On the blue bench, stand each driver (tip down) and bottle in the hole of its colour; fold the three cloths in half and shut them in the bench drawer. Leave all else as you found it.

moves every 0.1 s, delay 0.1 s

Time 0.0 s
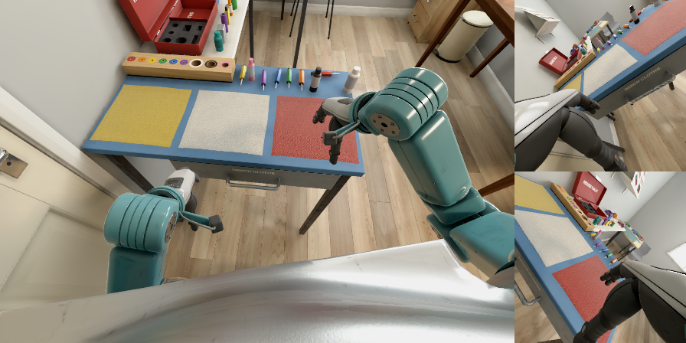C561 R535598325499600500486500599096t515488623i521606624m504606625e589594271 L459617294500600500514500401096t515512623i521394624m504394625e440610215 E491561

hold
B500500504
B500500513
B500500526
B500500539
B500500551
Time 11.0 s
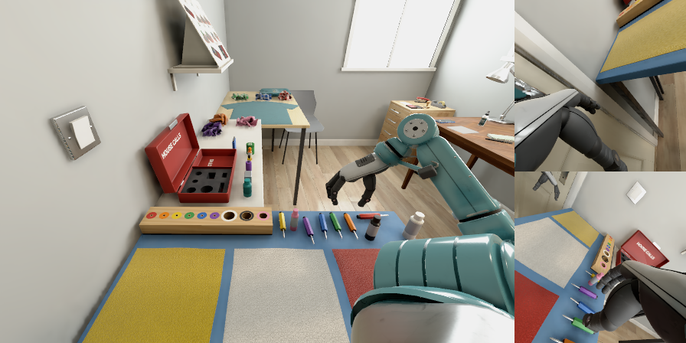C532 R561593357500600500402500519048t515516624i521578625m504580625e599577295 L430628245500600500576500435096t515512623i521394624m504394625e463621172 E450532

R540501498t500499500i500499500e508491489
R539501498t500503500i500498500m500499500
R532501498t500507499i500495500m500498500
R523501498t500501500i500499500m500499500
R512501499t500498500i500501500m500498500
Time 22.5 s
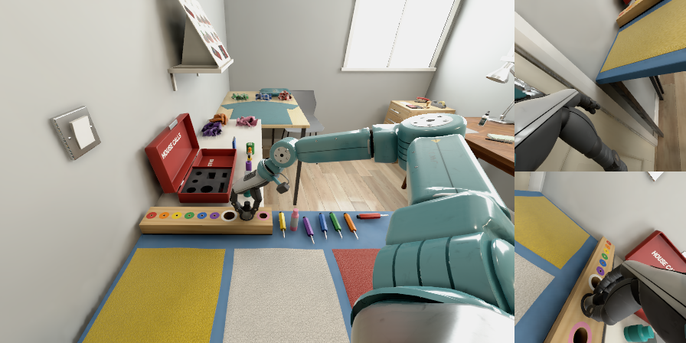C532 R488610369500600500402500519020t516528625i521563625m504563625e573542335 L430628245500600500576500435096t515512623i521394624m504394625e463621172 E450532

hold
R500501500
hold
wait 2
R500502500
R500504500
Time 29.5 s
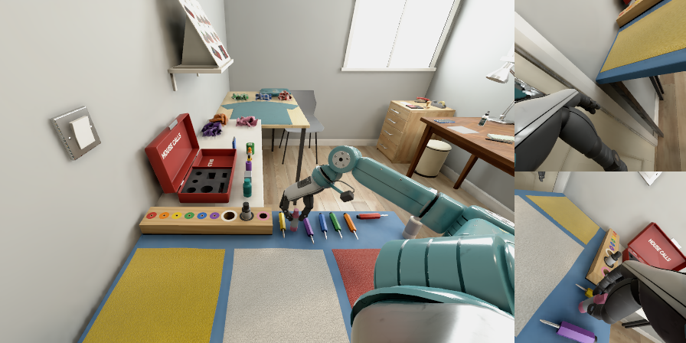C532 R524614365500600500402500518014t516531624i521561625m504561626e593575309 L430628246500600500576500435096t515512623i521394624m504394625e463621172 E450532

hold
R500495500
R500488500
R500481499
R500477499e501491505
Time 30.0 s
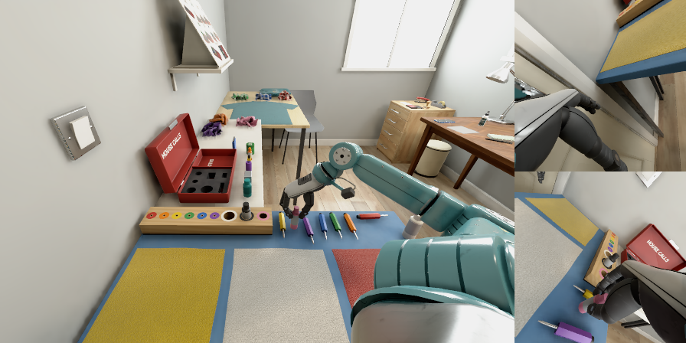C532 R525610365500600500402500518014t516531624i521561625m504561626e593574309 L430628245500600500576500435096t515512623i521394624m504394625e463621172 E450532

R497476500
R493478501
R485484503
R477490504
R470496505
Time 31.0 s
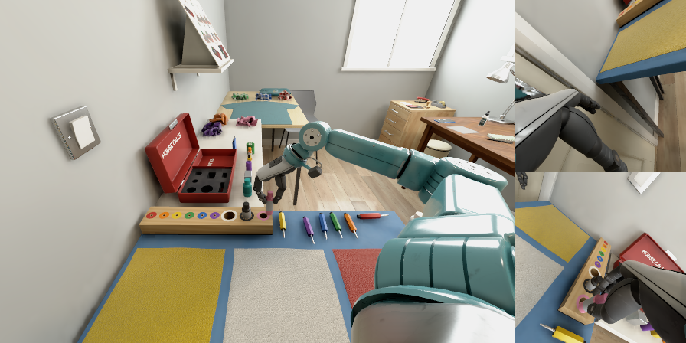C532 R504600368501600500402501518014t516531624i522560625m504561626e586559325 L430628245500600500576500435096t515512623i521394624m504394625e463621172 E450532

R493507501
R498506501t500511497i500494498m500494497
hold
hold
hold
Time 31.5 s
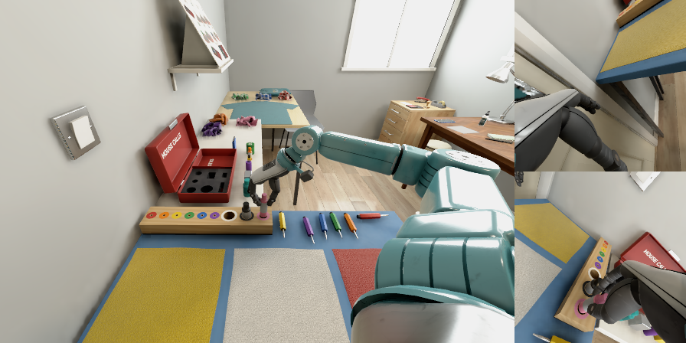C532 R501602369500600500402500518014t516531624i522560625m504561626e584555327 L430628245500600500576500435096t515512623i521394624m504394625e463621172 E450532

R500501500
hold
R501502500
R501503500
R500504500
R500503500
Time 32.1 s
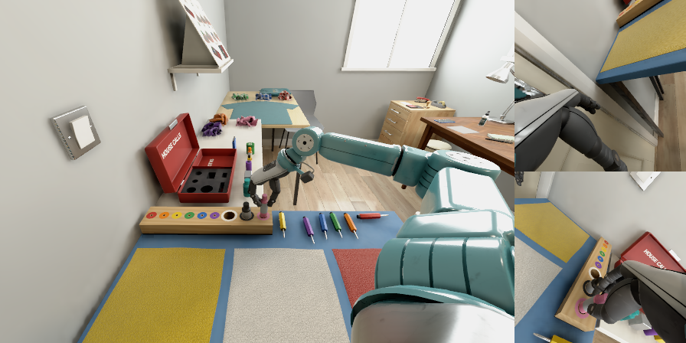C532 R501603369500600500402500518014t516531624i522560625m504560626e584556327 L430628245500600500576500435096t515512623i521394624m504394625e463621172 E450532

hold
hold
R500500500
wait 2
R500504500
R500508500
R500510500
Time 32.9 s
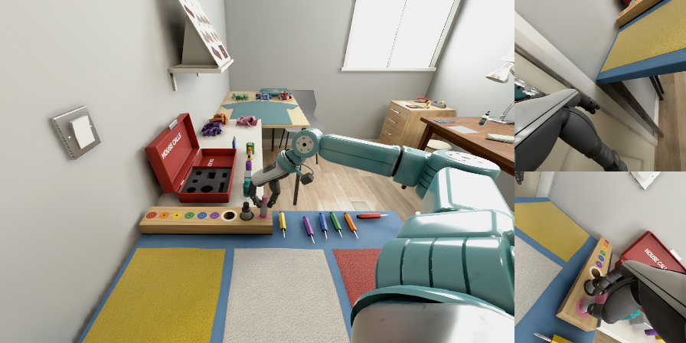C532 R501604369500600500402500518014t516531624i522560625m504560626e584556327 L430628245500600500576500435096t515512623i521394624m504394625e463621172 E450532

R500509500
R500509500
R500509500
R500510500
R500509500
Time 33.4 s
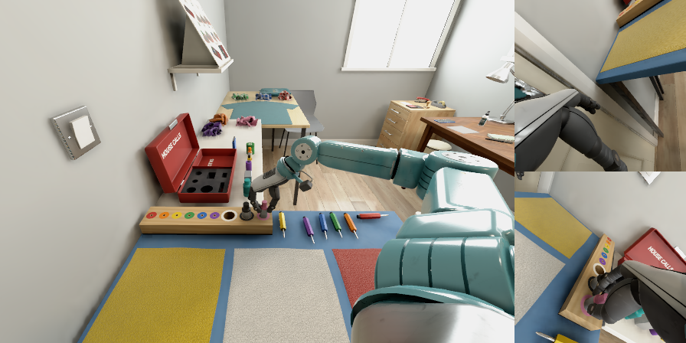C532 R501610369500600500402500518014t516531624i522560625m504560625e584556327 L430628245500600500576500435096t515512623i521394624m504394625e463621172 E450532

R500505500
R500502500
hold
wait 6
R501500500t501509498i499495499m501495499
Rt500503499i500498499m500498499
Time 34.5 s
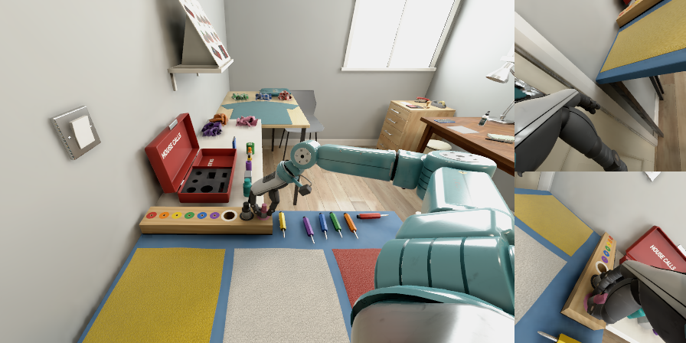C532 R501612369500600500402500518014t516531624i522560625m504561626e584556327 L430628245500600500576500435096t515512623i521394624m504394625e463621172 E450532

Rt500499500i500501500m500501500
hold
Rt500498500i500502500m500502500
Rt500498500i500502500m500502500
Rt500498500
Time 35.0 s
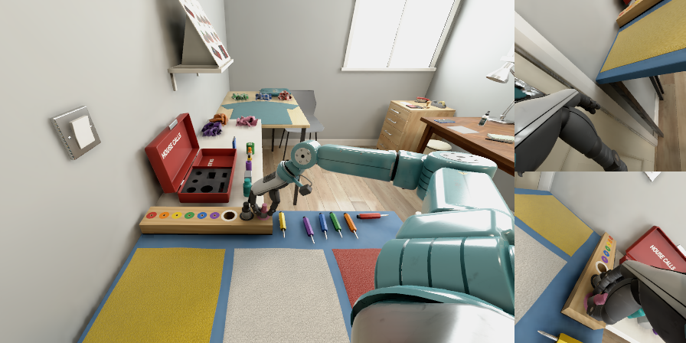C532 R501612369500600500402500518019t516529624i522563625m504563626e584556327 L430628245500600500576500435096t515512623i521394624m504394625e463621172 E450532

Rt500499500
hold
R500498500m500501499
R500495500i500501500
R500490500i499501500e502497499
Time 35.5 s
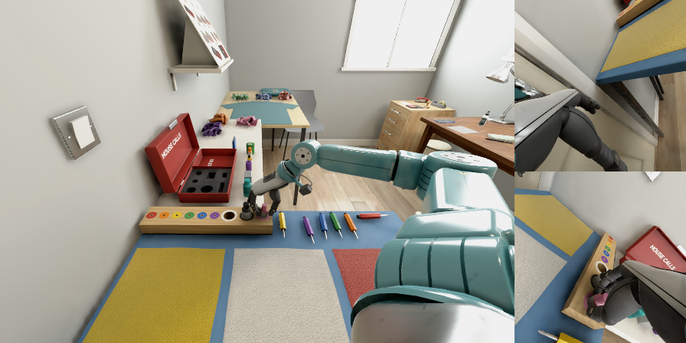C532 R501611369500600500402500519021t516528624i522564625m504565625e584556327 L430628245500600500576500435096t515512623i521394624m504394625e463621172 E450532

R500485500t500501500
R501480500
R503475500
R507476501500498499500t499500500i500501500m500501500
R512481501499493499500
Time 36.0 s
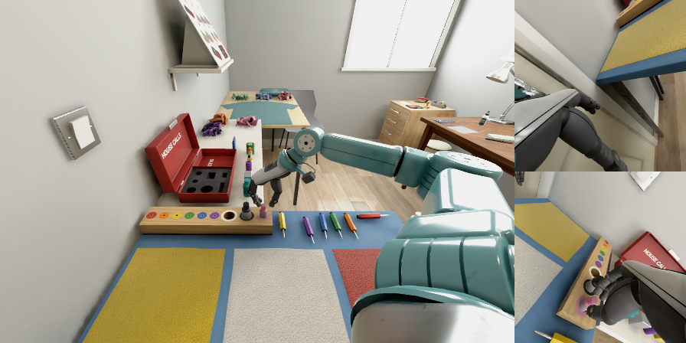C532 R502602369500600500402500518021t516529624i521565625m504565625e585556326 L430628245500600500576500435096t515512623i521394624m504394625e463621172 E450532

R518489502498488499500t500499500
R523496503497485498500t500499500
R526500503497483497500t500499500i500501500
R527501503497483497500
R527501502497483498500t500499500m500501500
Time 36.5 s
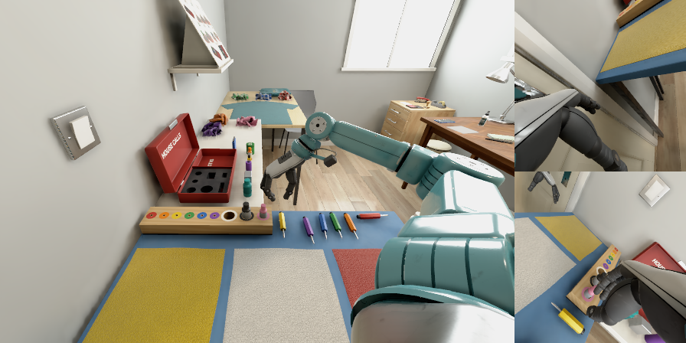C532 R515598370504600496400504491023t515528624i521566625m504566625e585557326 L430628245500600500576500435096t515512623i521394624m504394625e463621172 E450532

R528501502497483498500
R528501503497483497500t500499500i500501500
R527501503497483497500
R526501502497483497500t500499500m500501500
R527500502497483497500
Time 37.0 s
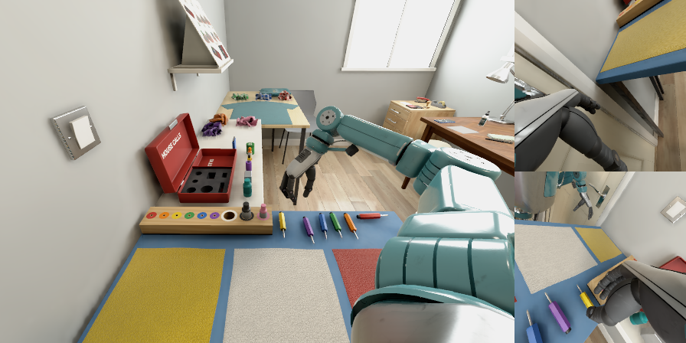C532 R528598371508599493407505463025t515527624i521567625m504567625e584555327 L430628245500600500576500435096t515512623i521394624m504394625e463621172 E450532

R527501503497483497500t500499500i500501500
R527501503497483498500
R527501502497483498500t500499500m500501500
R527501502497483497500
R527501502497483497500
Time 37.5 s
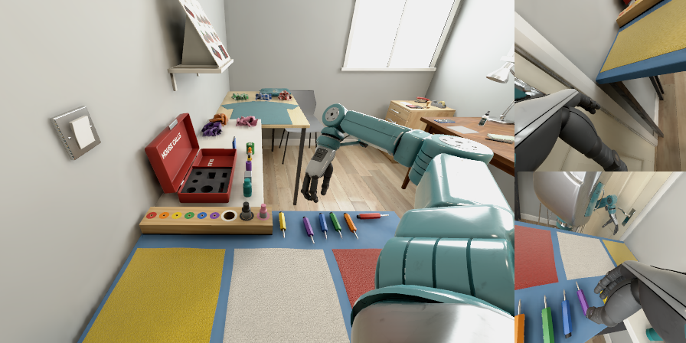C532 R543599372514599492423505436027t515526624i521568625m504568625e581550330 L430628245500600500576500435096t515512623i521394624m504394625e463621172 E450532

R527500502497483497500
R527500502497483497500t500499500i500501500m500501500
R527501502498483497500
R527502503498483498500
R527504503497483498500
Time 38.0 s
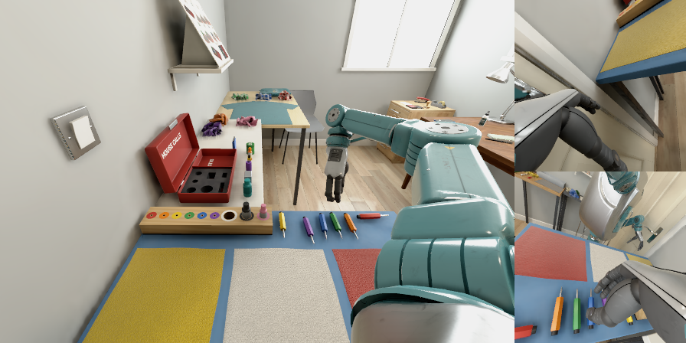C532 R558599373520598493447505416029t515525624i521569625m504569625e577544333 L430628245500600500576500435096t515512623i521394624m504394625e463621172 E450532

R526506503497483497500
R525508503497483497500
R526509504497483498500
R526510504497483498500
R526510504498483498500
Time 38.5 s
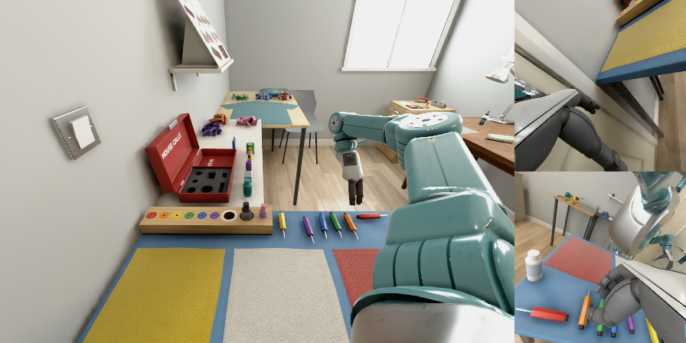C532 R572603375526596494475501403029t515525624i521569625m504569625e573541336 L430628245500600500576500435096t515512623i521394624m504394625e463621172 E450532

R525510504498483497500
R524511504498484497500
R522512504497484498500
R517514503498487499500
R510518502
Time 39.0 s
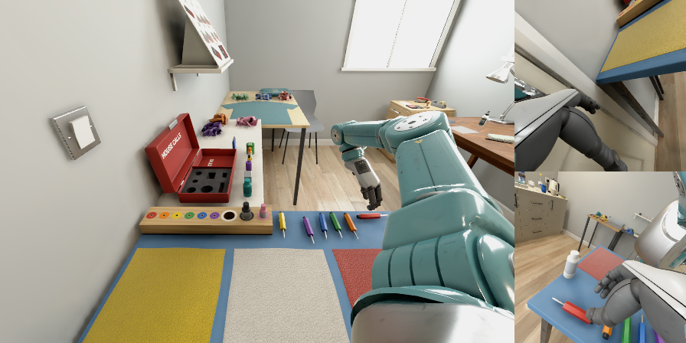C532 R584609376530595498504496400029t515525624i521569625m504569625e571542337 L430628245500600500576500435096t515512623i521394624m504394625e463621172 E450532

R505518501
R502515501
R500510500
hold
hold
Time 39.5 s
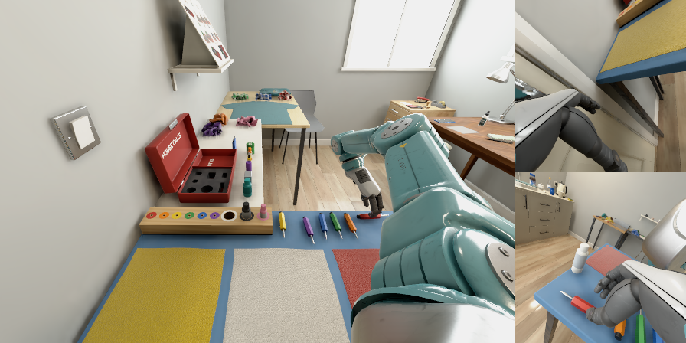C532 R587616377531595499507496400029t515525624i521569625m504569625e567544339 L430628245500600500576500435096t515512623i521394624m504394625e463621172 E450532

hold
hold
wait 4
R500506501i500499500m500499500
R500512501t501501500i500501500m501500500
R499514500t501505499i500498500m500499500
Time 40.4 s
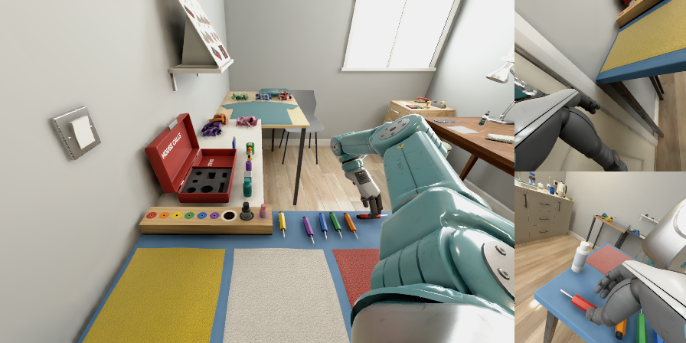C532 R587619377531595499507497400029t515525624i521569625m504569625e566545340 L430628245500600500576500435096t515512623i521394624m504394625e463621172 E450532

R499512499t500501500i500499500m500499500
R500507499t500503500i500498500 L500500500
Rt500498500
Rt500499500
hold
Ri500501500
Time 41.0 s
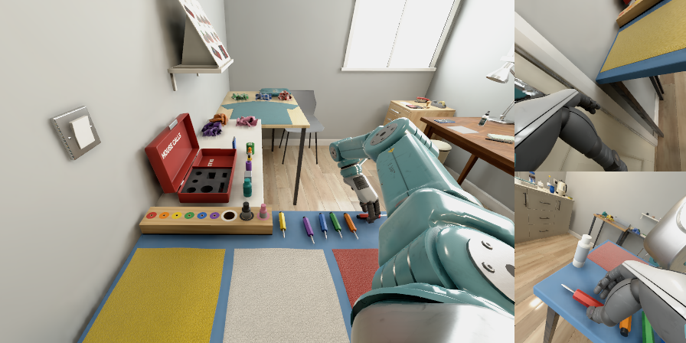C532 R586622377531595499507497400027t515526624i521568625m504568625e564547340 L430628246500600500576500435096t515512623i521394624m504394625e463621172 E450532

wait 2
Rt500504500i500495500m500495500
Ri500495500
Rt500504500i500495500m500495500
Rt500504500i500495500m500495500
Ri500495500m500495500
Rt500503500i500495500m500495500
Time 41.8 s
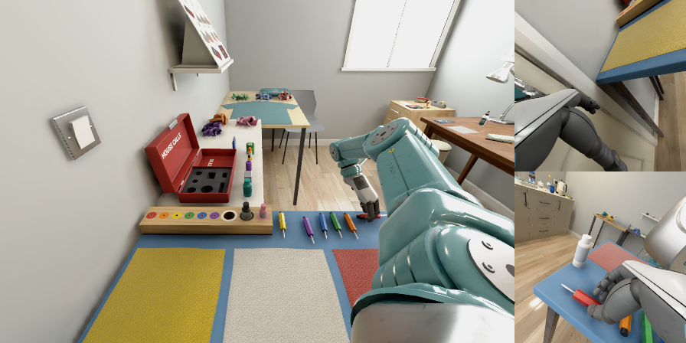C532 R586622377531595499507497400016t515531624i521562625m504562625e564547340 L430628246500600500576500435096t515512623i521394624m504394625e463621172 E450532

Rt500504500i500495500m500495500
Rt500504500i500495500m500495500
Rt500499500i500495500m501500500
Ri500494500m500501500
Rt500507498i500497498m500497498
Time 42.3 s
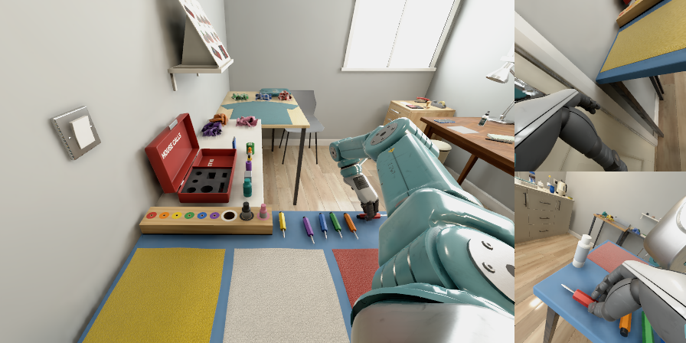C532 R586622377531595499507497400007t515534625i521555626m504557626e564547340 L430628246500600500576500435096t515512623i521394624m504394625e463621172 E450532

Ri500497498
Rt500509498i500497498m500496499
Rt500507498
R500501500
hold
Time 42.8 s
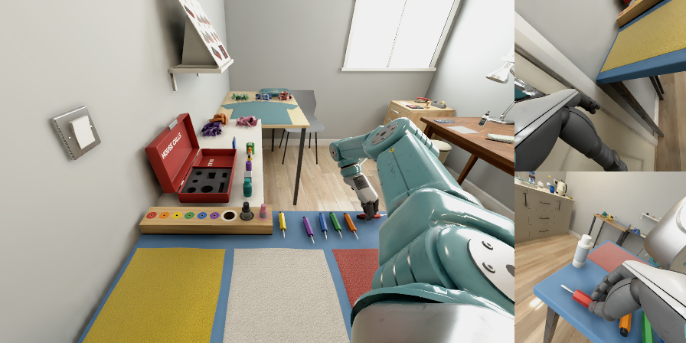C532 R586622377531595499507497400004t515535624i521553625m504556626e564547340 L430628246500600500576500435096t515512623i521394624m504394625e463621172 E450532

Rm500496498
hold
hold
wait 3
Rt500505499i499499499
Rt500502500i500499500m500499500
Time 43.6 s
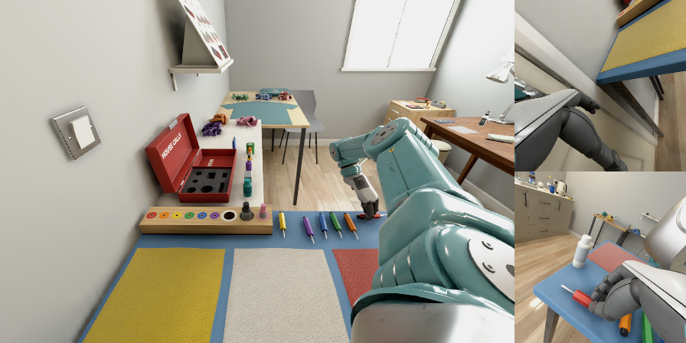C532 R586622377531595499507497400004t515535624i521552625m504556625e564547340 L430628246500600500576500435096t515512623i521394624m504394625e463621172 E450532

Rt500499500i500501500m500501500
Rm500502500
Rt500498500i500502500m500502500
Rt500498500i500503500m500503500
Rt500495500i500508500m500506500
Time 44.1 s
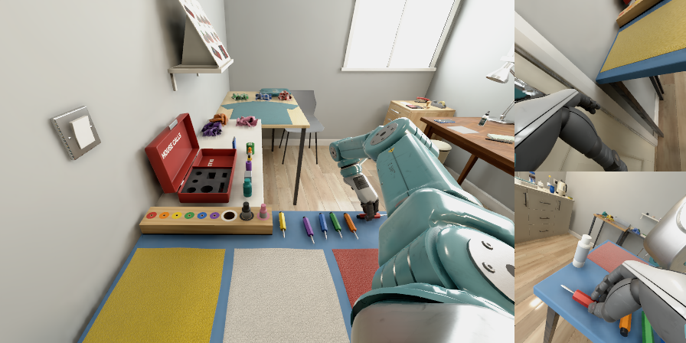C532 R586622377531595499507497400008t515533624i521554625m504558626e564547340 L430628246500600500576500435096t515512623i521394624m504394625e463621172 E450532

Rt500489500i500514500m500509500
Rt500492500
Rt500497500
hold
hold
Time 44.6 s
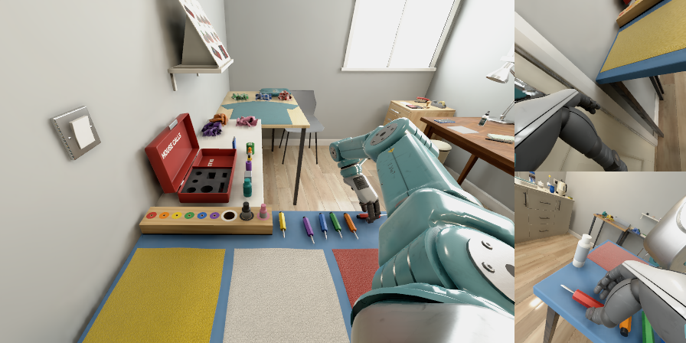C532 R586622377531595499507497400028t515525624i521568625m503568626e564547340 L430628246500600500576500435096t515512623i521394624m504394625e463621172 E450532

Rm501500500
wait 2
L500501500
R500499500 L500504500
Re504500499 L500508501e500507501
Re508503498 L500511501e499512503
Re511507496 L499514501499500500500e499514503
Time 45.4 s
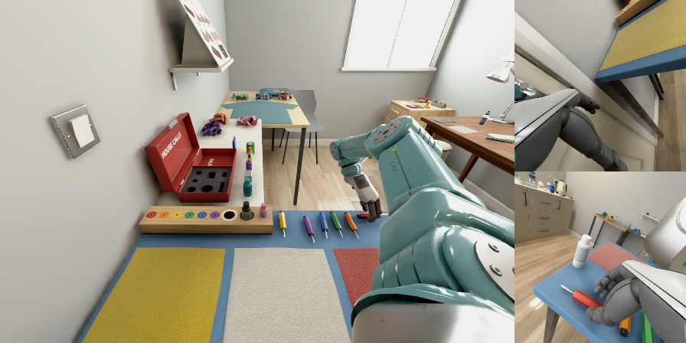C532 R587620376531595499507497400027t515525624i521568625m504568626e565545340 L431629245500600500576500435096t515512623i521394624m504394625e464620171 E450532

Re512509496 L499515501499500499500e499513502
Re512512495 L500517501e499514502
Re511514495 L500517501499500499500e499514501
Re510514496 L500515500499500499500e499512501
R500501500e507512496 L500512500e500509500
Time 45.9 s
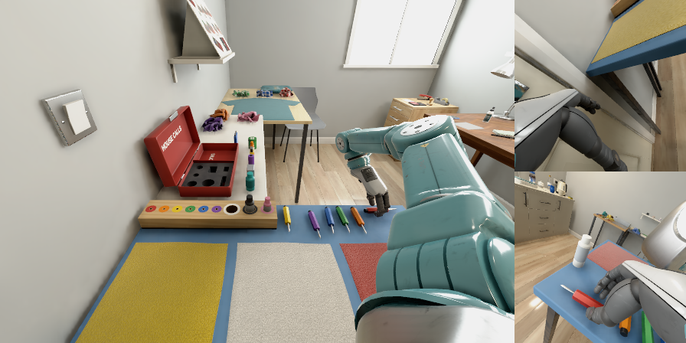C532 R589612374531595499507497400027t515525624i521568625m504568626e574543335 L433630244502600498576498435096t515512623i521394624m504394625e466620170 E450532

R500501500500500499500e505509498 L500508500e500506500
hold
L500501500
hold
hold
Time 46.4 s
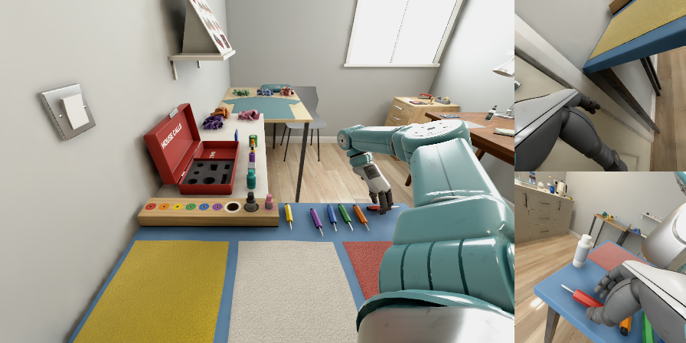C532 R590610374531595499507497400027t515525624i521568625m504568626e576544334 L434630243502600498576497435096t515512623i521394624m504394625e467620169 E450532

hold
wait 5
R501502500500498500500
R501504500499497500500
R501505500498497500500
R500504500499497500500
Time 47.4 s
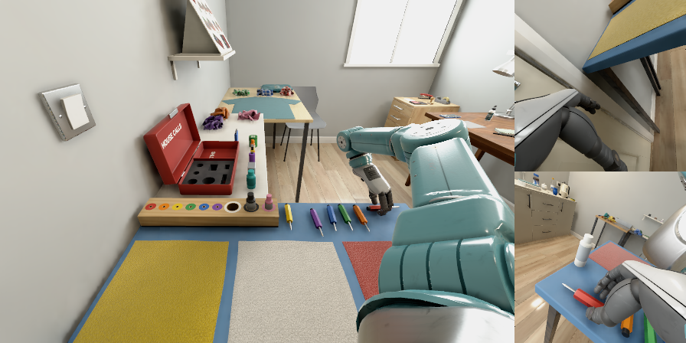C532 R590611374531595499510496401027t515525624i521568625m504568626e576544334 L434630243502600498576497435096t515512623i521394624m504394625e467620169 E450532

R500502500
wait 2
Rt500503500i500499501m500497500
Rt500505500i500497501m500495500
Rt500505500i500496500
Rt500505500i500494500m500495500
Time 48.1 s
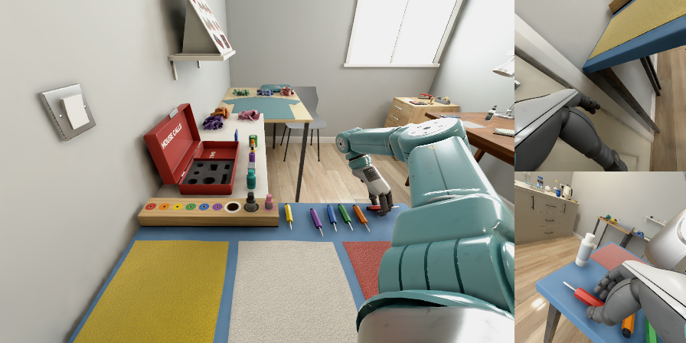C532 R590612374531595499512495401024t515528624i521567626m505566626e576544334 L434630243502600498576497435096t515512623i521394624m504394625e467620169 E450532

Rt500504500i500494500m500494500
Rt500504500i500495500
Rt500502500i500494500m500496500
Rt500499500m500499499
Rt500506498i500496498m500496498
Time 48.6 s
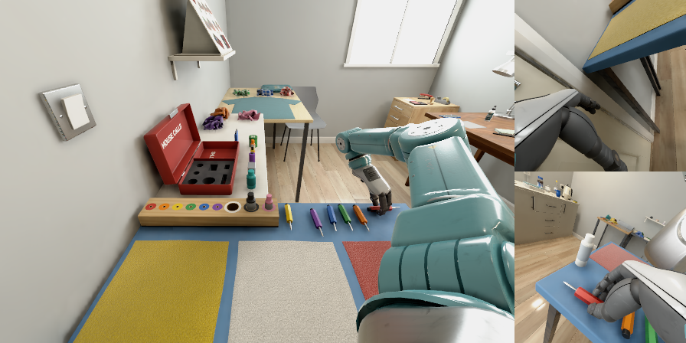C532 R590612373531595499512495401014t515532625i521560626m505562627e576544334 L434630243502600498576497435096t515512623i521394624m504394625e467620169 E450532

Rt500508498i499496498
Rt500508498
hold
hold
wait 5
R500497500
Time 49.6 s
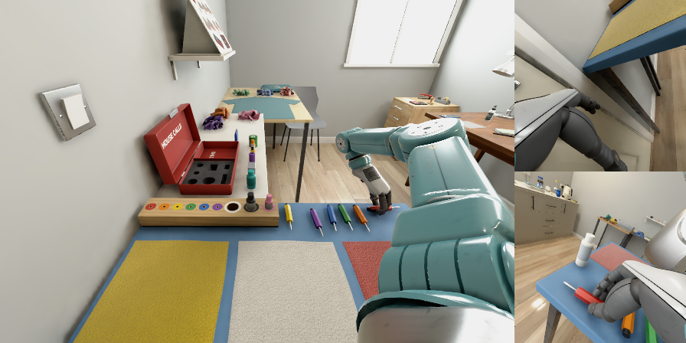C532 R590612374531595499512495401012t515533624i521559626m505561626e576544334 L434630243502600498576497435096t515512623i521394624m504394625e467620169 E450532

R499492499
R499487498i500496499
R498486499t500507498i500496499m500496499e505499498
R497486499t500504499i500497499m500497499e501488499 Le500498498
R494482496500500501500t500496502i500502501m500500501e500477499 Le500500499
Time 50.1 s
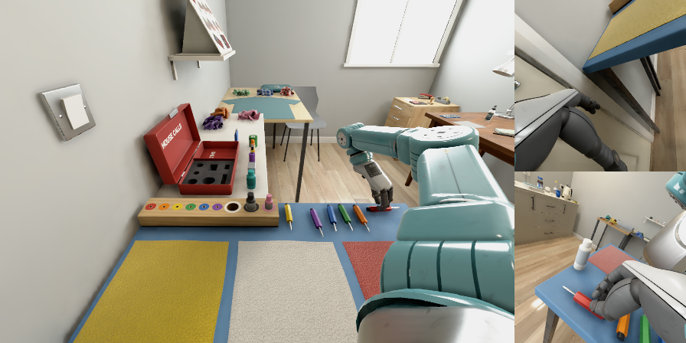C532 R590608373531595499512495401003t516539623i521555625m505558625e578546332 L434630243502600498576497435096t515512623i521394624m504394625e466620169 E450532

R490477493501501503500t500499502i500498501m500497501e502468496
R483473488503504506500t500500501m500497501
R477474483504506510500t500504500i500495500m500495500
R473476482505507512500t500505500m500495500
R481484488503505509500t500503500m500498500
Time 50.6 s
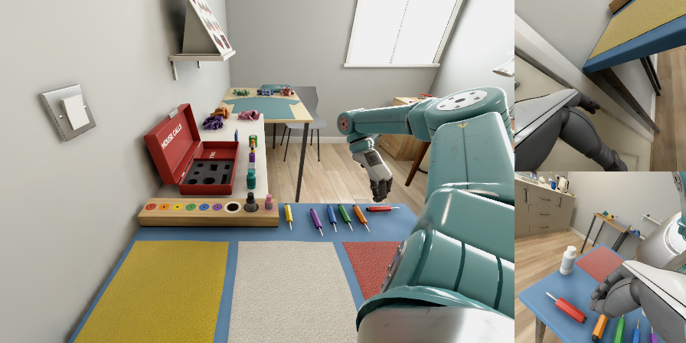C532 R582596369523597502509500400000t516539624i521553626m505554626e580529329 L434630243502600498576497435096t515512623i521394624m504394625e467620169 E450532

R492494495t500506498i500494498m500497499
Rt501513495i499490496m500496497
Rt501509496i499492497m500497498
Rt500503499i500496499m500499500
hold
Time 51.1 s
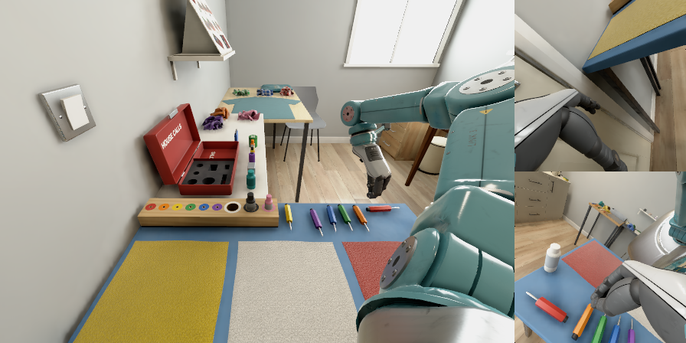C532 R577592366516599504504504400000t515542624i520551625m504550624e582523325 L434630243502600498576497435096t515512623i521394624m504394625e466620169 E450532

R498500500t501502499i500497499 B499499500
R496500500 B498498500
R494500499 B496496500
R493500499 B494494500
R491501499 B493493500
